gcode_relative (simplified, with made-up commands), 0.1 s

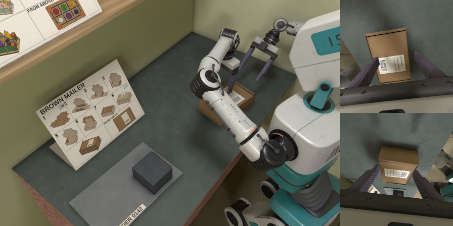R 497 -164 136, -5 62 -78, -100 -9 -1, 98. L 498 26 160, 2 0 -100, 100 9 2, 102. Base. Camera -247 830 1130, 56 -39 -74, -58 -82 0

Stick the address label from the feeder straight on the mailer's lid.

T1 G91 G1 X2.8 Y-10.1 Z4.2 A-3.5 B0.1 C-0.2 S97.9
T2 G91 G1 X-7.0 Y16.2 Z9.9 A-0.1 B0.6 C-0.2 S109.7
